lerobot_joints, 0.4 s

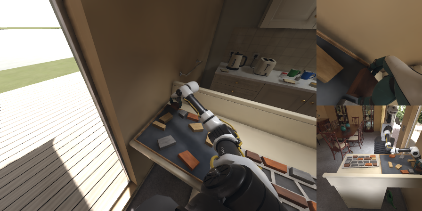R joints 24 56 85 52 -71 -16, 506 -580 966, 2 -21 -98, 99 14 -1, 56, tips 15 9 125, 24 82 125, 6 80 125, -10 42 57, -22 42 51. Torso joints 348. Base. Head -38 36. Camera 78 -61 1463, 62 -49 -61, -61 -79 2
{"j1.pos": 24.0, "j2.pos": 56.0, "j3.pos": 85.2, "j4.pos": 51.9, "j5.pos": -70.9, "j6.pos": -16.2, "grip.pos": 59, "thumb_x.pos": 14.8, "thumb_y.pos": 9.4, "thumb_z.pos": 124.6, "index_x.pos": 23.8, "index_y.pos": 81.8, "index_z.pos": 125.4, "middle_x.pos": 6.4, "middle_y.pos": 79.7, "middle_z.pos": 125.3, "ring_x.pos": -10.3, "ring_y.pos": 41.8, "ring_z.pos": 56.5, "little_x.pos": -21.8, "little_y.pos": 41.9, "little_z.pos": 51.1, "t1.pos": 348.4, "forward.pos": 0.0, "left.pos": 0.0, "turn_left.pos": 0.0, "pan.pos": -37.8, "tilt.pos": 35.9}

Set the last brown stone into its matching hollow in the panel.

{"j1.pos": 18.9, "j2.pos": 53.9, "j3.pos": 92.4, "j4.pos": 29.8, "j5.pos": -78.7, "j6.pos": 19.7, "grip.pos": 43, "thumb_x.pos": 17.8, "thumb_y.pos": 48.9, "thumb_z.pos": 115.1, "index_x.pos": 22.3, "index_y.pos": 62.4, "index_z.pos": 122.3, "middle_x.pos": 6.1, "middle_y.pos": 61.0, "middle_z.pos": 119.6, "ring_x.pos": -10.2, "ring_y.pos": 43.1, "ring_z.pos": 55.7, "little_x.pos": -21.3, "little_y.pos": 41.2, "little_z.pos": 51.3, "t1.pos": 348.4, "forward.pos": 0.1, "left.pos": 0.0, "turn_left.pos": 0.0, "pan.pos": -37.7, "tilt.pos": 35.9}
